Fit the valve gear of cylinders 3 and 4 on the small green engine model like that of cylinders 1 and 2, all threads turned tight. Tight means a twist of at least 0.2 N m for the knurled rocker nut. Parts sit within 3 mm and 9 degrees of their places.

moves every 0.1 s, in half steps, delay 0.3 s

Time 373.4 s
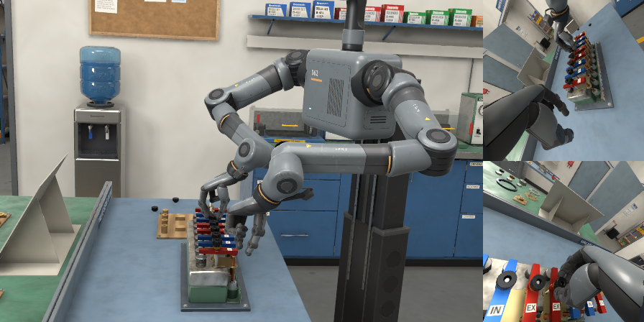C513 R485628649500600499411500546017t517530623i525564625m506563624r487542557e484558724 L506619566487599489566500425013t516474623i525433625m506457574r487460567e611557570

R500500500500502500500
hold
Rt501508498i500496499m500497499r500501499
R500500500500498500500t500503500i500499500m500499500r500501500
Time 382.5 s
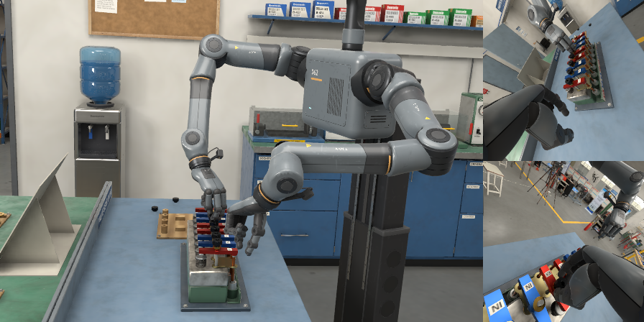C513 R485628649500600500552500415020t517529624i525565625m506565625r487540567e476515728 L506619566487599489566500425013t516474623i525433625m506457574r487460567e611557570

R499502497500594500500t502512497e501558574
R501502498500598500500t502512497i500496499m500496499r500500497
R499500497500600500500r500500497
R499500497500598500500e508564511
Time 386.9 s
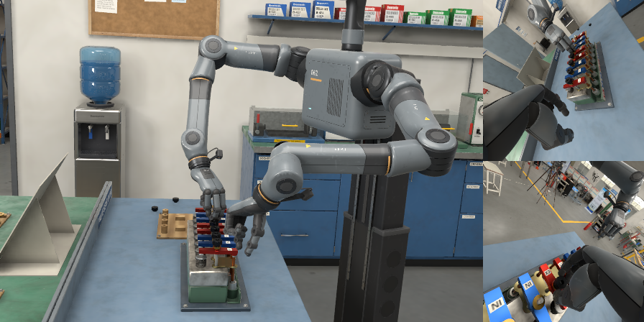C513 R484628649499600500552500415024t517526623i525568625m506565624r487540566e476516729 L506619566488599489566500425013t516474623i525433625m506457574r487460567e611557570

R500504496501504498500i500499500
R502504496500508500500t500504500
R499504497500518500500t500501499i500497499m500501500
R500504496501548498500t501505499i500495499m500499500r500501499
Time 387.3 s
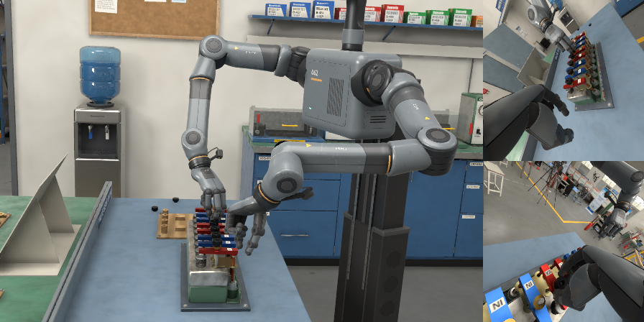C513 R484628649499600500553500415023t517527623i525567625m506566624r487540566e476516728 L506619566487599489566500425013t516474623i525433625m506457574r487460567e611557570

R500504496501580498500t502509497i499493498m500496499r500500497
R499504497502596501500t502512497
R499504497502598501500m500497499r500500497
R499502497500598500500r500500497e509570536
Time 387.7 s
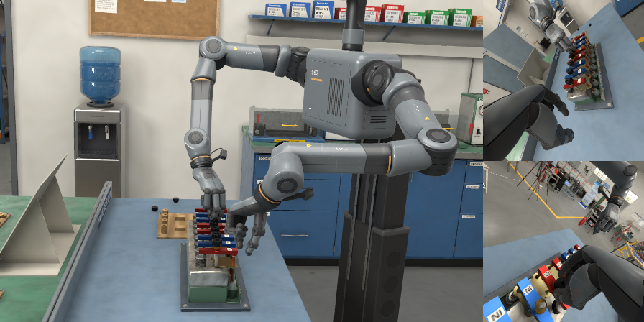C513 R485628649500600500538500407020t516529623i525565624m506565623r487540566e476517733 L506619566487599489566500425013t516474623i525433625m506457574r487460567e611557570

R499502497500600500500r500500497
R497502496500600500500r500500497e506562483
R497502496499600502500r500500497
R497502496499598502500e507558450
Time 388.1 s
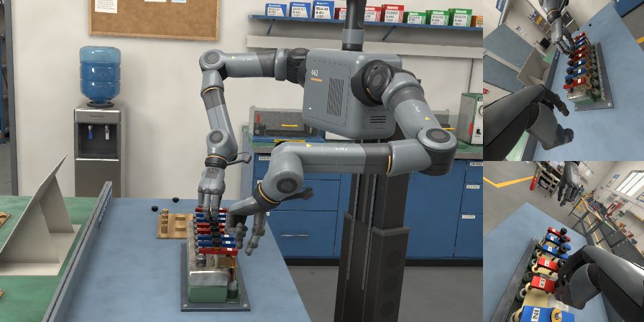C513 R485628649500600500469500405017t516531623i525564624m506564623r487540562e477530745 L506619566487599489566500425013t516474623i525433625m506457574r487460567e611557570

R497502496500598500500r500501498
R497502496500600500500e517560435
R496502498502600501500
R496502498502600501500r500501499e530562437
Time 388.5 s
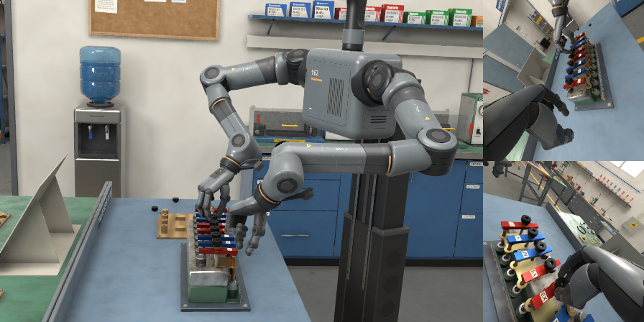C513 R485628649500600500414500449017t516530623i525564624m506564623r487540559e478542740 L506619566487599489566500425013t516474623i525433625m506457574r487460567e611557570

R498502499502600501500
R498502499501600503500
R498502499502592501500e535540448
R500500500500558500500
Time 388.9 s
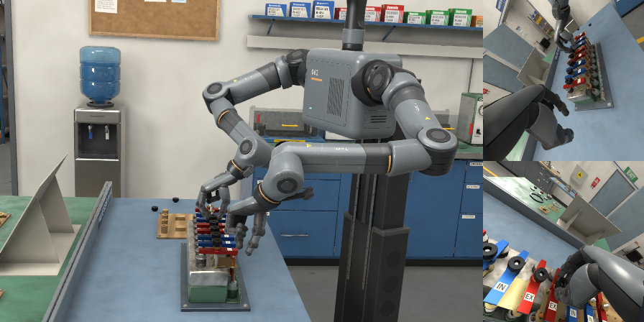C513 R485628648500600500402500519017t516530623i525564624m506564623r487541557e483555727 L506619566487599489566500425013t516474623i525433625m506457574r487460567e611557570

R500500500500522500500
hold
hold
Rt502505499i500497500m500498500
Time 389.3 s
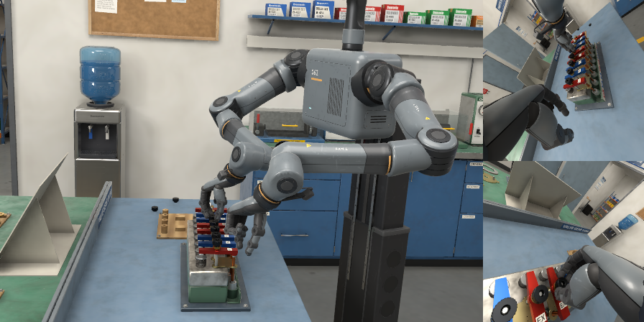C513 R485628648500600500430500571017t516531623i525564624m506565624r487542557e489564717 L506619566487599489566500425013t516474623i525433625m506457574r487460567e611557570

R500502500500498500500t499500500i500499500m500500501
R500502500500496500500t500499500i500501500m500501500
R500502500500488500500t500498500i500502500m500502500
R500502500500456500500
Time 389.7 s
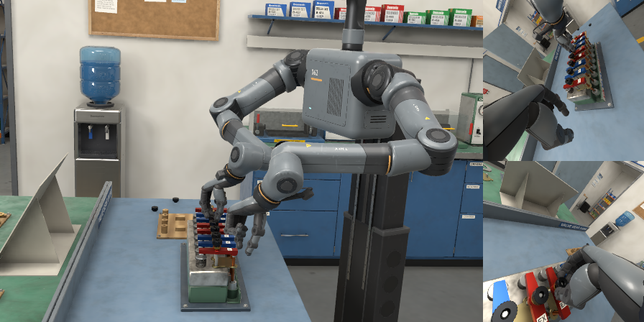C513 R485628648500600500431500572017t516531623i525564624m506565624r487542557e489564717 L506619566487599489566500425013t516474623i525433625m506457574r487460567e611557570

R500500500500422500500e466456537
R501500503500408500500
R500500504500406500500i500499500e465440552
R501500503500404500500m500498500
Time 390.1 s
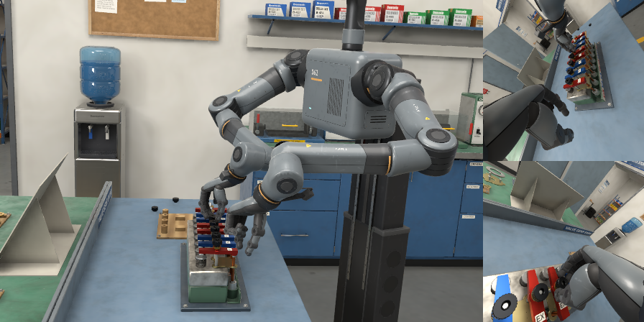C513 R485628648500600500420499560022t516529623i525566625m506567624r487542557e488562719 L506619566487599489566500425013t516474623i525433625m506457574r487460567e611557570

R501498503500404500500e476440562
R501500503501404498500t500501500
R499500502499404497500e487442561
R499498502498404499500m500500499
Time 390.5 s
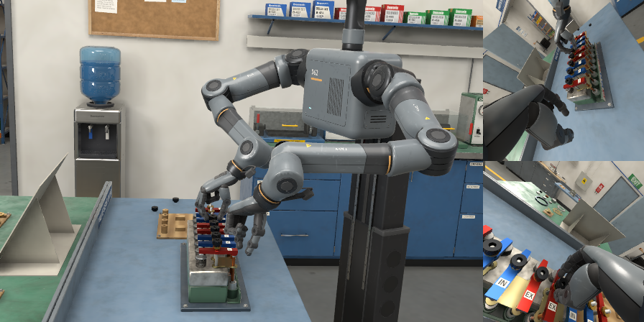C513 R485628648499600500400499494022t516528623i525566625m506567624r487542557e480550730 L506619566487599489566500425013t516474623i525433625m506457574r487460567e611557570

R498498504498404499500t499502499e495444540
R497500501499404497500
R497500501499404497500
R496498500498404499500
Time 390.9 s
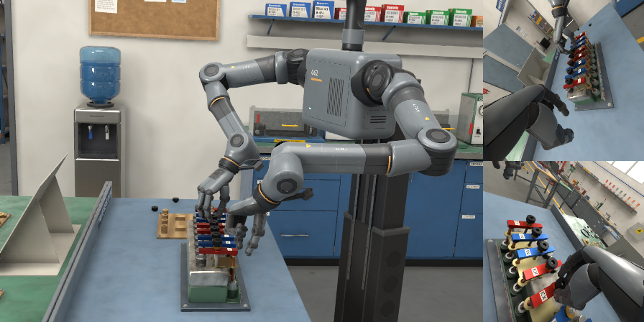C513 R485628648499600501429500429021t516528623i525566625m506565624r487542557e477537742 L506619566487599489566500425013t516474623i525433625m506457574r487460567e611557570

R496498498500404500500
R497498496501404498500
R495498497501410498500t501500500i500500499e500460420
R501500498501444498500i500499499m500502501
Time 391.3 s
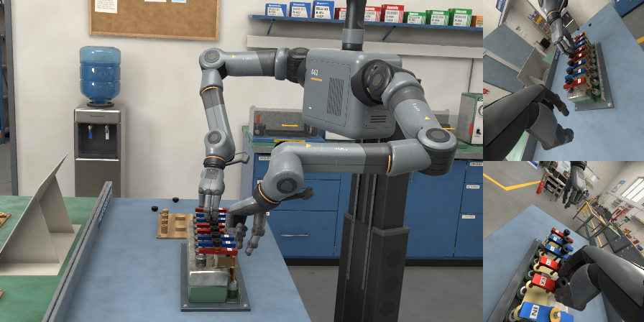C513 R485629649499600500494500400021t515529623i525566625m506566623r487542557e476525743 L506619566487599489566500425013t516474623i525433625m506457574r487460567e611557570

R503502499503480499500m500504502
hold
R504502500501500498500i500498499m500505502
Ri500497500m500505502
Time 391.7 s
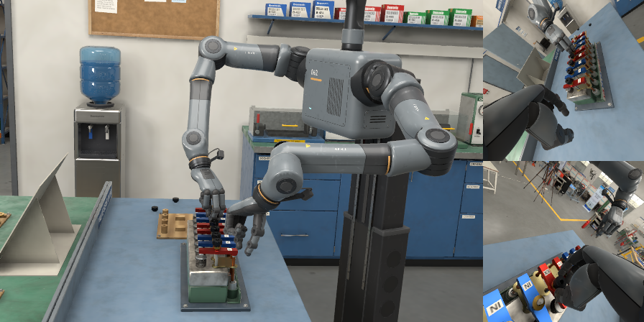C513 R484628649499600500551500414020t516529622i525567624m506563622r487542557e476517729 L506619566488599489566500425013t516474623i525433625m506457574r487460567e611557570

Ri500497499m500505501
hold
Rt501500501i500501500m500504502r500498510
Rt501502501i500502501m500503502
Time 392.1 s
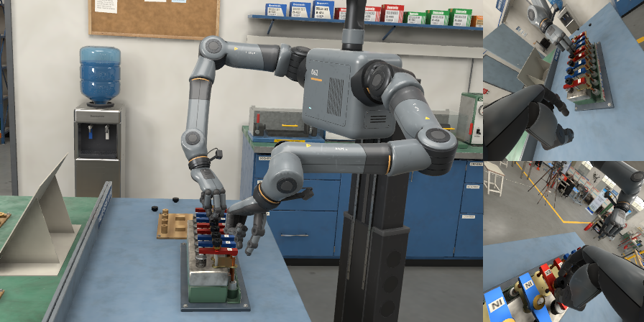C513 R484628649500600500553500415020t516529622i525567624m506564623r487542557e476516729 L506619566487599489566500425013t516474623i525433625m506457574r487460567e611557570

R502502496500504500500
R502502496502508501500t500499500m500501501
R502502496503518499500t500503499i500498499m500499500r500501500
R502504496501548498500t501508498i500495499m500497499r500500497
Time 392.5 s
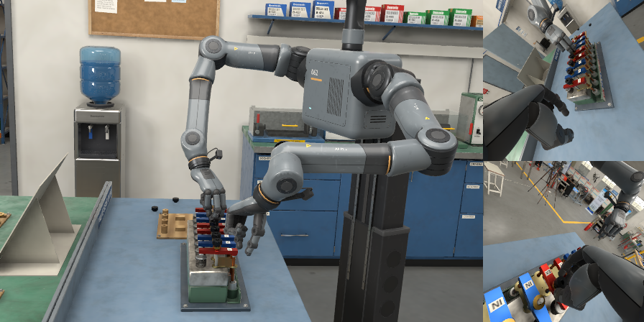C513 R484628649500600500553500415021t517529623i525568624m506564624r487540564e476516729 L506619566487599489566500425013t516474623i525433625m506457574r487460567e611557570

R502504496500580500500t501511497i500495498m500496498
R501504498500596500500i500496499m500498499r500500497
R503502499500598500500t502511497m500497499r500500497
R502502496500598500500r500500497e509570540
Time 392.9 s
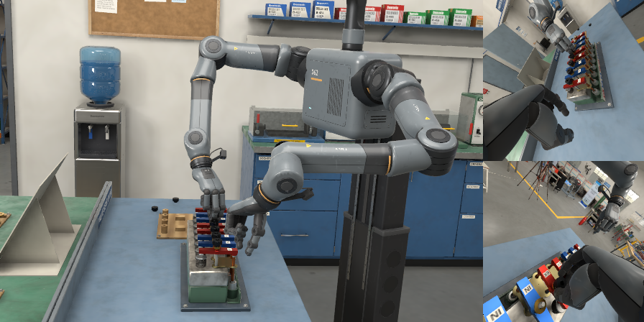C513 R485628649500600500538500407019t516529623i525567624m506563624r487540566e476517732 L506619566487599489566500425013t516474623i525433625m506457574r487460567e611557570

R500502496500600500500i500497500m500495499r500500497
R501502494500600500500r500500497e505560485
R500502496499598502500m500496499
R500502496499598502500i500497499r500501498e507560450
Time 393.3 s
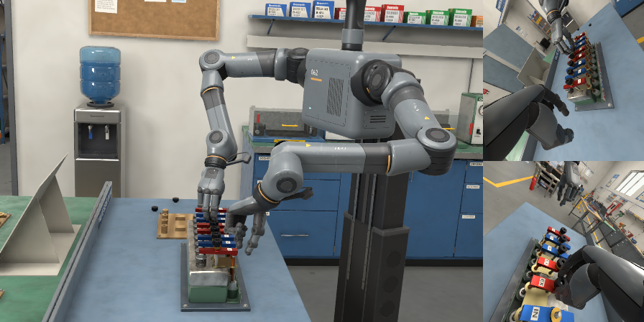C513 R485628649500600500469500405017t516531623i525566624m506564624r487540562e477530745 L506619566487599489566500425013t516474623i525433625m506457574r487460567e611557570

R498502495500598500500
R498502495500598500500e517560435
R498502495500600500500t503511498r500501498
R498502495501600503500
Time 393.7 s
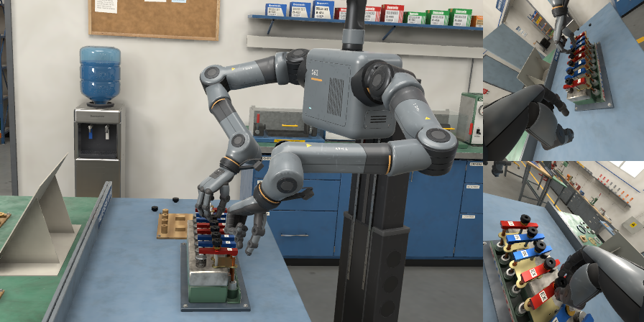C513 R485628649500600500414500450017t516531623i525565624m506563624r487540559e478542739 L506619566487599489566500425013t516474623i525433625m506457574r487460567e611557570

R497502496502600501500e536560437
R497502496500600500500
R497502496500594500500e535542448
R498502499502560501500
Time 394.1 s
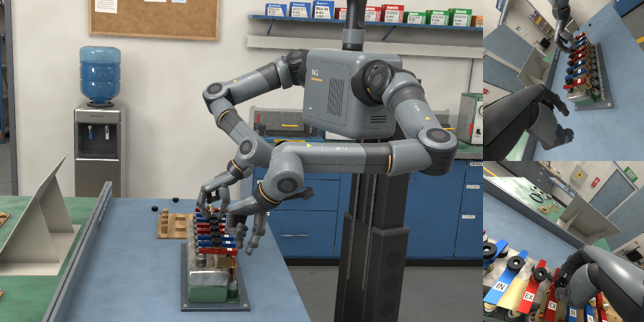C513 R485628648500600500402500519017t515530623i525565624m506563624r487542557e483555727 L506619566487599489566500425013t516474623i525433625m506457574r487460567e611557570

R498502499
Rt505509497m500494498r500501500
hold
Rt504507498m500495498
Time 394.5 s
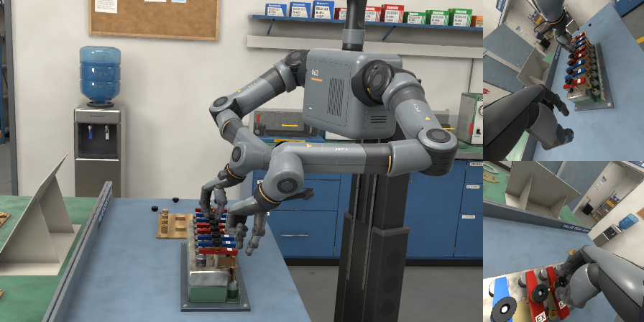C513 R485628648500600500430500571017t515531623i525565624m506564624r487542556e489564717 L506619566487599489566500425013t516474623i525433625m506457574r487460567e611557570

Rt501503500i500499500m500499500
R498502499500500500500t499500500i500501500m500501500r500499500
R498500499500498500500t499499500i500502500m500502500
R498500499500490500500t500499500i500502500m500502500
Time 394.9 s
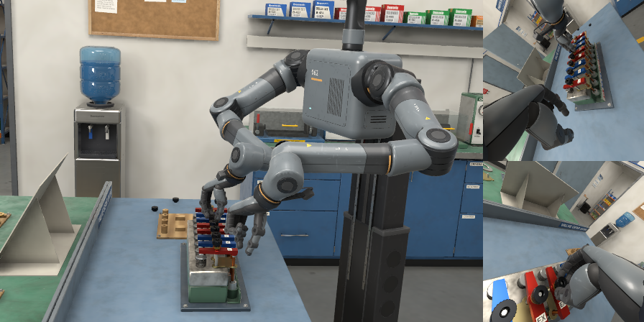C513 R485628648500600501430499572017t516531623i525565624m506564624r486543556e489564717 L506619566487599489566500425013t516474623i525433625m506457574r487460567e611557570

R500500500500456500500t500499500i500502500m500502500
R502500501500420500500i500501500e465454538
R501500503500406500500i500498500
R500500504500404500500e463438555
